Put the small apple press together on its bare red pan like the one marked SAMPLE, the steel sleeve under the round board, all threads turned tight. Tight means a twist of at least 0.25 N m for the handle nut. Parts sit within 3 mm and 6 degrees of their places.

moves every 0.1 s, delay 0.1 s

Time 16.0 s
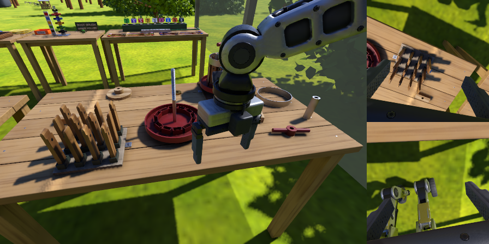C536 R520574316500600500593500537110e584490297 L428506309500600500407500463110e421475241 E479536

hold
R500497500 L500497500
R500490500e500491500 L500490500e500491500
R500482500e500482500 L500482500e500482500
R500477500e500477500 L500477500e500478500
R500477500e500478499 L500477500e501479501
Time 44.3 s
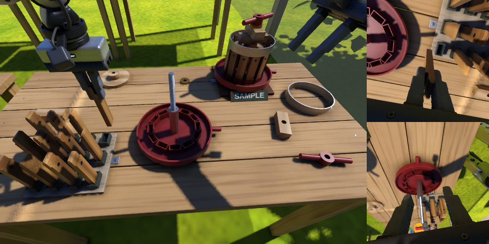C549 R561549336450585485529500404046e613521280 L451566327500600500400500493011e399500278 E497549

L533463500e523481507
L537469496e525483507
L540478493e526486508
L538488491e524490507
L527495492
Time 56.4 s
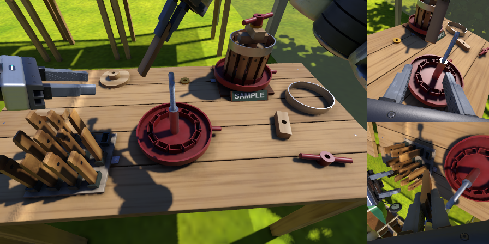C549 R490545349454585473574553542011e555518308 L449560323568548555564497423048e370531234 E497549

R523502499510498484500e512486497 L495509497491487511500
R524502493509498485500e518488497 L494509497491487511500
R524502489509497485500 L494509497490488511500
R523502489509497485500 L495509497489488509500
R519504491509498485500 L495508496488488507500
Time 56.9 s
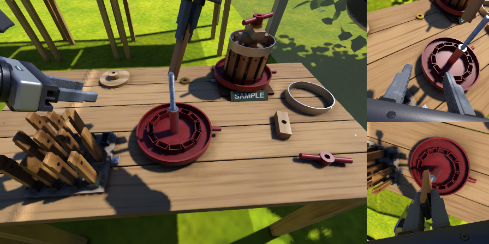C549 R502546346481598488582522552011e564512306 L446564322543569558580499441048e371529240 E497549

R515511493509498485500 L495508495487488506500
R511516496509498487500 L496508495488488506500
R506512498505499492500 L497505497493493504500
L499501499
hold
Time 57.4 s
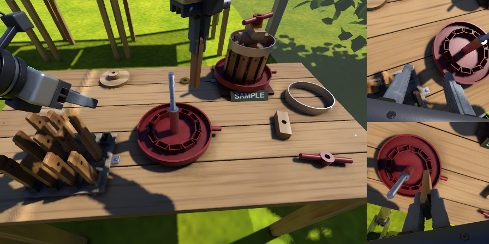C549 R507551344500600500583500556011e566510305 L444567320529581551589497454048e372527246 E497549

L500500500500500500500
hold
R500502500
R501514500501500499500
R501528500
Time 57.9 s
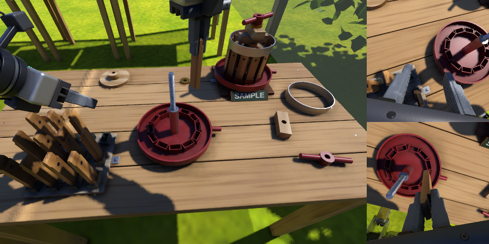C549 R507553344500600500583500556011e567511305 L444567320529581552589497454048e372527246 E497549

R501540500
R501545500e506519503
R500546500e505518502
R499543500
R500533499
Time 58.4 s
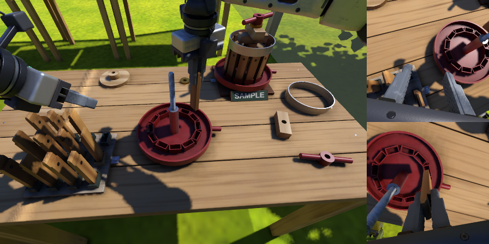C549 R507576344501600500583499556011e569521307 L444567320529581551589497454048e372527246 E497549

R500522500
R500515500
R500514500
R500514500
R500512500
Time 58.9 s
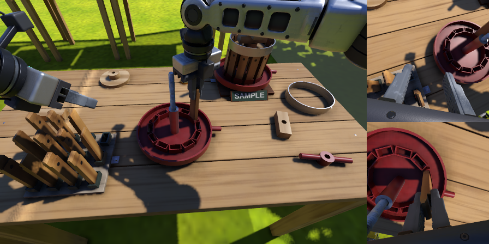C549 R507586344501600500583499556011e569527307 L444567320529581551589497454048e372527246 E497549

R500507500
hold
hold
R500502500500500500514 L499504498494495502484
R500500500 L497507496489491504500e507490517
R500486500 L497507495488489506500e507490520
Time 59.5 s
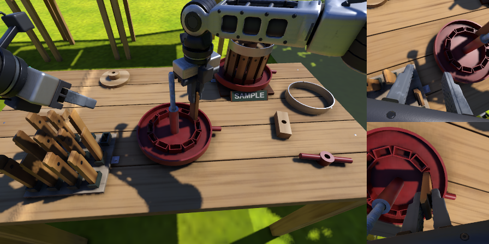C549 R507588344501600501583499556025e569527307 L444569319524585546592496460032e373525250 E497549

R502470499 L496507494488488506500e509492521
R512463497 L496507493487488505500
R525464495 L496507494486488505500
R535466494e531482488 L497506494487489504500
R540470493e534484485 L498506494489490503500
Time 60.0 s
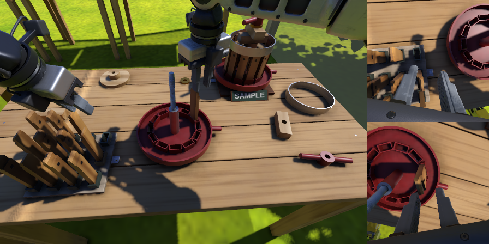C549 R515572342501600501583499556025e578519304 L442572316508595530598498480032e378522260 E497549

R541471492e535489483 L498505495490491502500
R542471492e533490482 L498504495490492501500
R542472492499499500500e531491481 L498505494489491501500
R541473492e528491480 L497507493488490502500
R536476493 L497510492489490502500
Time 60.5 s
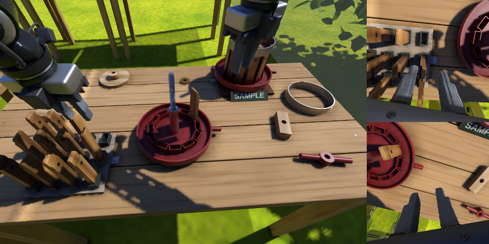C549 R539555338500600501583500556025e596513294 L441576312501600508600499499032e381521266 E497549

R529480494 L497511491491492501500
R517488497 L498507494495496500500
hold
hold
R499500500
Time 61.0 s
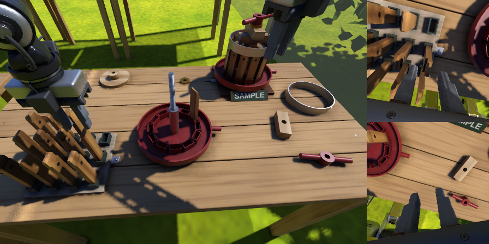C549 R548549336500600500583500556025e600512290 L440578310500600500600500507032e382522267 E497549

R500500500500500501500
R500500500
hold
hold
L500513499
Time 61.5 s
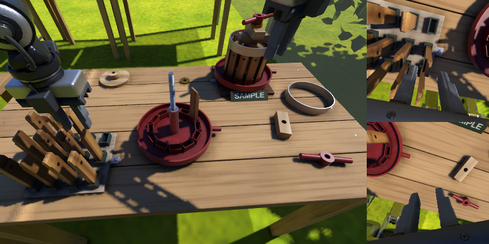C549 R548549336499600500583500556025e601512290 L440578310500600500600500507032e382522267 E497549

L500525498
L500530498
L500527499
L500518500
L500508501
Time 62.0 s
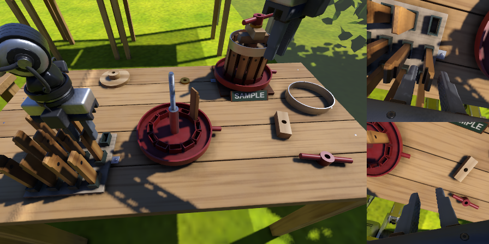C549 R547549336499600500583500556025e601512290 L440591309500600500600500507032e382527267 E497549

hold
hold
L500500500500499500468
hold
hold
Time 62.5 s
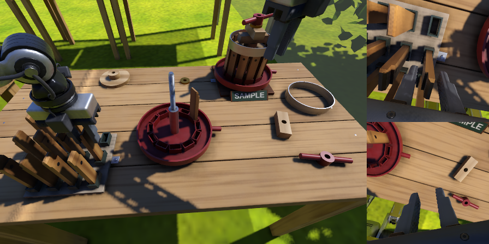C549 R547549336499600500583500556025e600512290 L440592310500600500600500507011e382527268 E497549

hold
L500498500
L501488500
L503478502
L512472508
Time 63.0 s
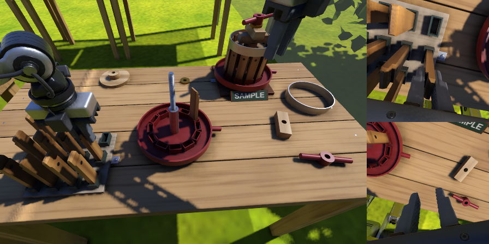C549 R547549336499600500583500556025e601512290 L440587310500600500600500508011e382526268 E497549

L524469515e518482521
L531467521
L533466523
L534466523
L534466523
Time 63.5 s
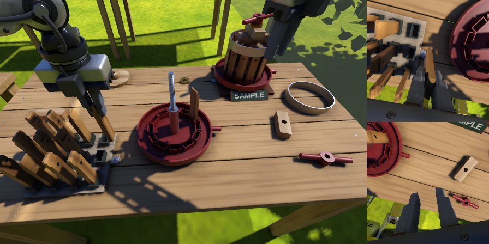C549 R547549336499600500583500556025e601512290 L456569320500600500600500508011e395516281 E497549

L535466523
L534466523500501500500
L530470520
L524475517
L514486509
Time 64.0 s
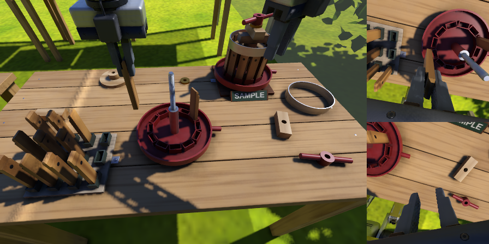C549 R547549336499600500583500556025e600512290 L472553332500600499600500507011e414508291 E497549

L505495503
hold
hold
L499514500
L498529500
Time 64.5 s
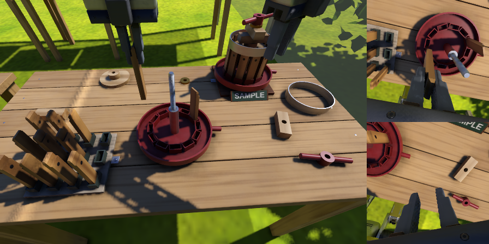C549 R547549336499600500583500556025e600512290 L474553333500600500600500507011e415509292 E497549

L498541500
L500545500
L500546499
L500543500
L500533500e498511501
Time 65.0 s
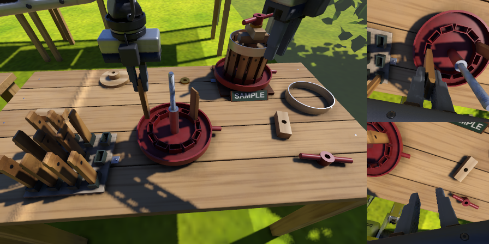C549 R547549336499600500583500556025e600512290 L473574332500600500600500507011e413519293 E497549

L500522500
L500515500
L500514500
L500513500
L500512500
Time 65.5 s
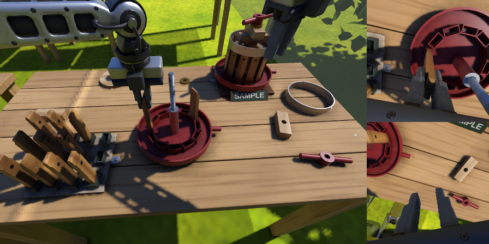C549 R547549336499600500583500556025e601512290 L473586332500600499600500507011e413523294 E497549

L500507500
hold
hold
L500501501500500500514
hold
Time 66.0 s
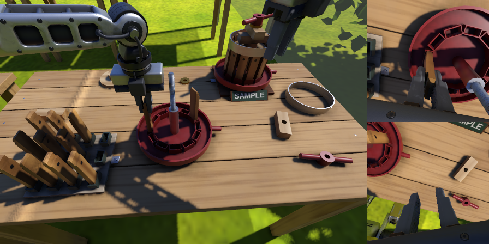C549 R547549336499600500583500556025e601512290 L473588333500600500600500507025e413524294 E497549

hold
hold
L500490499
L500475500
L500467500
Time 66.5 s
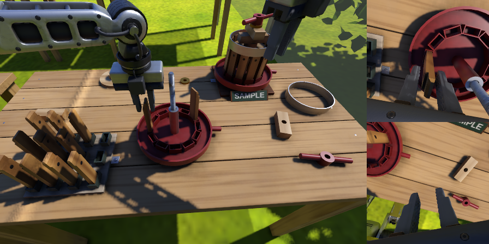C549 R547549336499600500583500556025e601512290 L473581333500600500600500507025e413522294 E497549

L500470500
L495477499
L486484498
L472491496
L457496494
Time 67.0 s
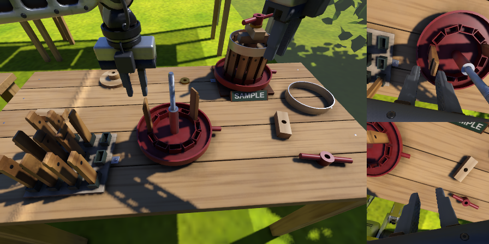C549 R547549336499600500583500556025e600512290 L465572331500600500600500507025e408517290 E497549

L452499493500500500507
L457500493
L467500495
L476501497
L473504497
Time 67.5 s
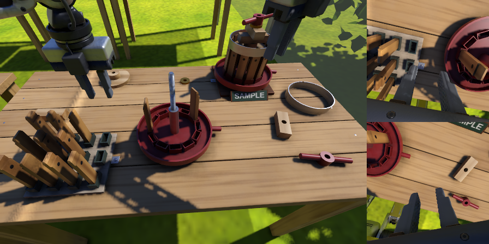C549 R547549336499600500583500556025e601512290 L447572328500600500600500507032e393519280 E497549

L461509494
L455513493
L458516494e479506475
L472513496
L488506498
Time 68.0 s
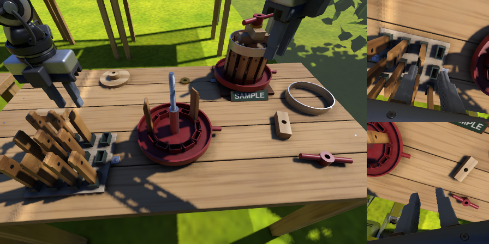C549 R547549336499600500583500556025e601512290 L427578325500600500600500507032e383522268 E497549

hold
L500500500
hold
L500507500
L500519499500499500500
L500527499
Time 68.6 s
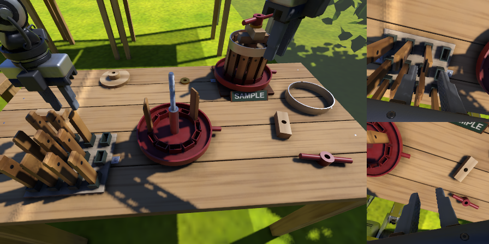C549 R547549336499600500583500556025e600512290 L426582325500600500600500507032e382524268 E497549

L500529499
L500523500
L500512500
L500504500
hold
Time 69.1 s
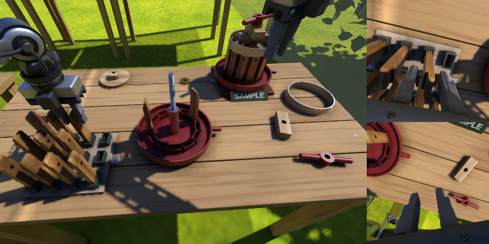C549 R547549336499600500583500556025e601512290 L426592325500600500600500508032e382527268 E497549

L500500500
L500499500500500500468
hold
hold
hold
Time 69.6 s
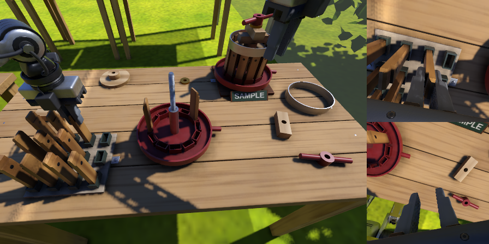C549 R547549336499600500583500556025e601512290 L426592325500600500600500508011e382527268 E497549

L500498500
L500489500
L502478501
L507469503500504500500
L513463505500507500500
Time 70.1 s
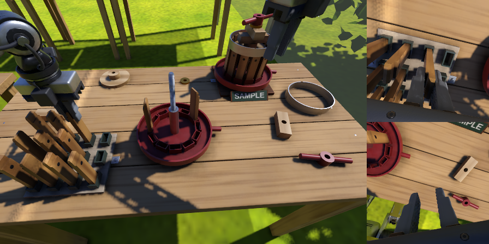C549 R547549336499600500583500556025e601512290 L427585325500600500600500507011e383525269 E497549

L518457506500509500500
L520454506500510500500e513479512
L521453507500511500500e516477513
L522455508500511500500
L528462510500511500500
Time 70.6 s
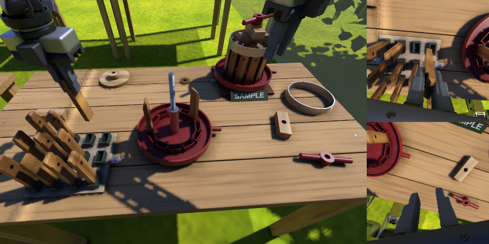C549 R547549336499600500583500556025e600512290 L438559329500600500599500487011e390514276 E497549

L533472511500511500500
L528485509500508500500
L521495507500505500500
L523500508500505499500
L530500510500507499500
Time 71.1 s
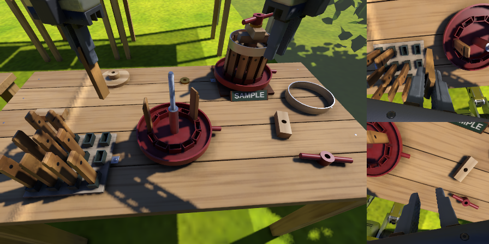C549 R547549336499600500583500556025e600512290 L451551333500600500596500474011e402510284 E497549

L539500513500509500500
L545500515501510500500
L543501515501509500500
L536500512500507500500
L520500507500504500500
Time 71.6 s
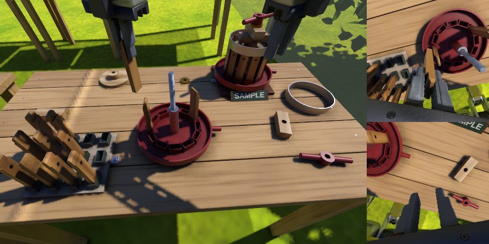C549 R547549336499600500583500556025e600512290 L472551341500600500591500458011e421509294 E497549

L507500502
hold
hold
L499513499
L498528499
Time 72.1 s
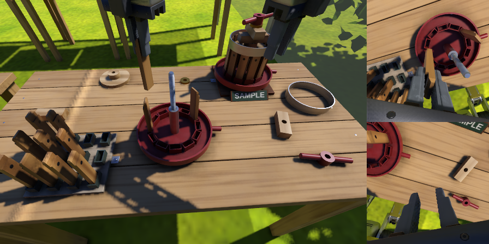C549 R547549336499600500583500556025e600512290 L475553342500600500590500456011e422510295 E497549

L498540499e492515502
L499545499
L500546499
L500543500
L500532501
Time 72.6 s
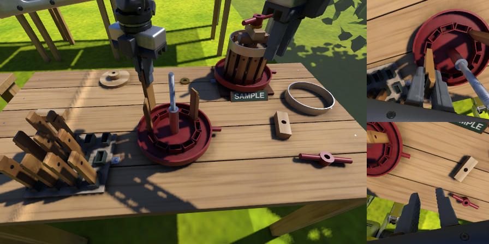C549 R547550336499600500583500556025e601512290 L475577341500600500590500456011e419520296 E497549

L500521500
L500515500
L500514500
L500513500
L501512500
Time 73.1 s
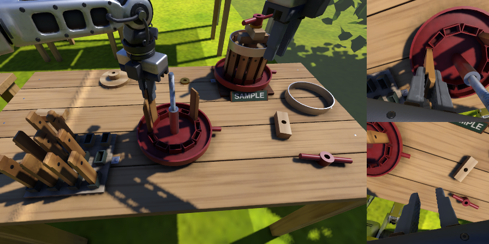C549 R547550336499600500583500556025e601512290 L475586341500600500590500456011e419525297 E497549

L500507500
L500502500
hold
hold
L500500500500500500514
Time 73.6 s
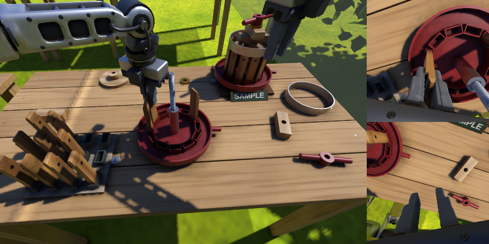C549 R547550336499600500583500556025e601512290 L475588341500600500590500456011e419526297 E497549

hold
hold
hold
L500491500
L500475500
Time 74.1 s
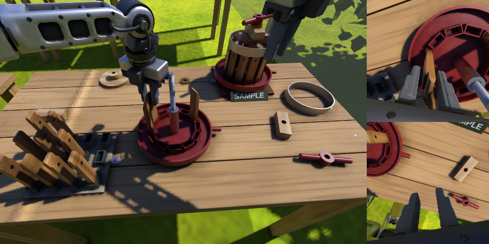C549 R547550336499600500583500556025e601512290 L475587341500600500590500456025e419525297 E497549

L500467500
L500470500500498500500
L497477497500496500500
L491483493500494500500
L479490486500492500500
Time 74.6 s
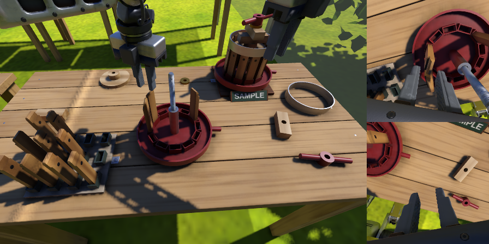C549 R547550336499600500583500556025e600512290 L473573340500600500592500461025e417519295 E497549

L465496478500489500500
L457500472499488500507
L456501470499487500500e457498471
L463500475500489500500
L474500483500493500500
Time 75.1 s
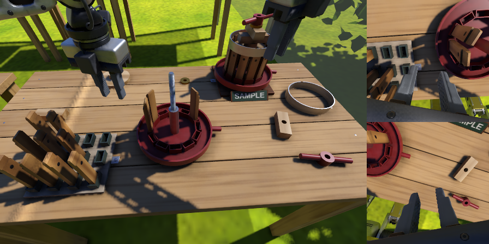C549 R548549336499600500583500556025e601512290 L453571326500600501598500481032e396517282 E497549

L479501486499494500500
L476502484499492501500
L469505479500490501500
L462510475500489500500
L460514474499489500500
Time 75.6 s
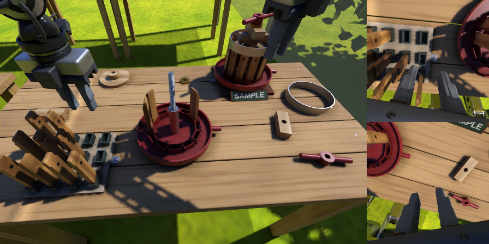C549 R547549336499600500583500556025e600512290 L438574316500600501600500497032e383520268 E497549

L465515476499491500500
L476512483500494500500
hold
L498501499
hold
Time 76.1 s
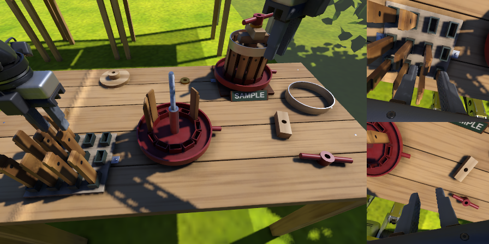C549 R547549336499600500583500556025e600512290 L427578309500600500600500507032e376524257 E497549

hold
L500513500
L500525500
L500530500e500505501
L500527500
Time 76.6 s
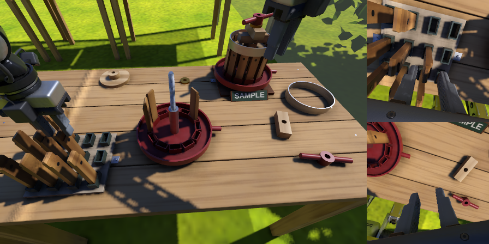C549 R548549336499600500583500556025e601512290 L427588309500600500600500507032e377525258 E497549

L500517500
L500508500
hold
hold
L501500500500499500468
hold
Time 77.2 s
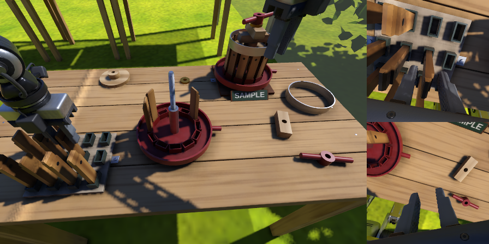C549 R547549336499600500583500556025e600512290 L427591309500600500600500507032e377526258 E497549

L500500500500500500500
hold
L500498500
L500489500
L502478500
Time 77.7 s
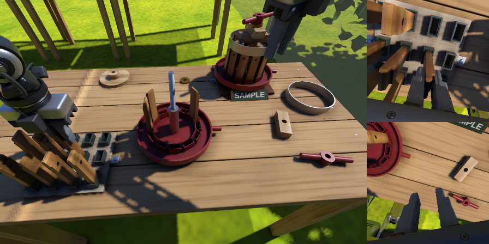C549 R547549336499600500583500556025e600512290 L428591309500600500600500507011e377526258 E497549

L510471503
L519467506
L525463508
L529460509
L530459509
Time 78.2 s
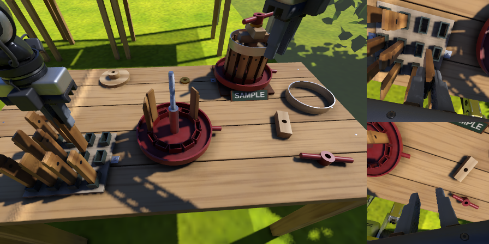C549 R547549336499600500583500556025e600512290 L438571312500600500600500507011e382519266 E497549

L531460509
L535464507e525476523
L540469505
L544477503
L544485501
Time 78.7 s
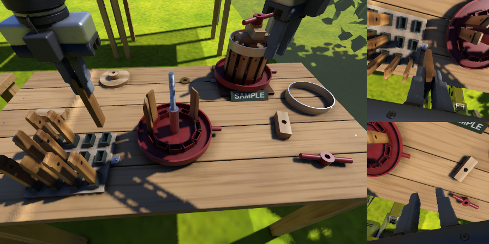C549 R547549336499600500583500556025e600512290 L458554315500600500600500507011e396508279 E497549

L536492499
L526497498
L523499499
L527500500
L538500504
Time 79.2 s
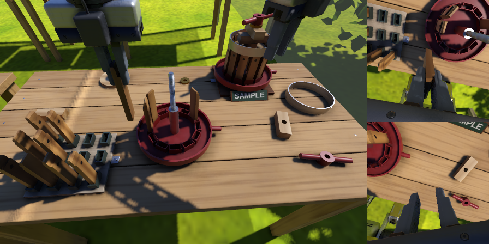C549 R548549336499600500583500556025e601512290 L472551315500600500600500507011e408505287 E497549

L546500509
L548500516
L546500522
L543500528
L540501531
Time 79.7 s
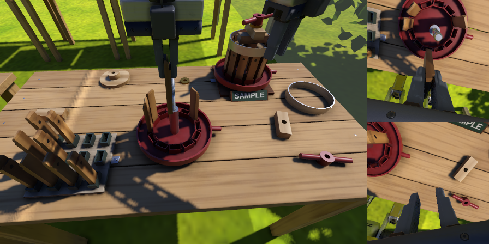C549 R547549336499600500583500556025e600512290 L496551323500600499600500507011e433504295 E497549

L534501529
L528500524
L516500514
hold
hold
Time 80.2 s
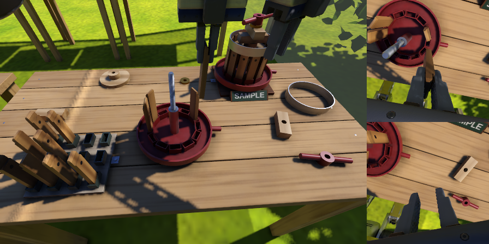C549 R547549336499600500583500556025e600512290 L511551334500600500600500507011e450506297 E497549

hold
hold
hold
L500513501
L500528502
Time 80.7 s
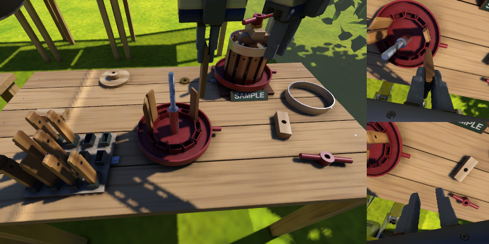C549 R547549336499600500583500556025e601512290 L510555335500600500600500507011e449507297 E497549

L500540502
L500545501
L500546499
L500543499
L500532500
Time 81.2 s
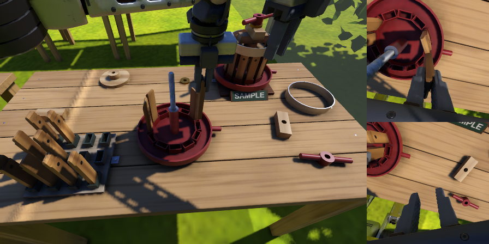C549 R547549336499600500583500556025e601512290 L510578335500600500600500507011e447518300 E497549

L500522500
L500515500
L500513500
L500512500e500503500
L500512500e500503500
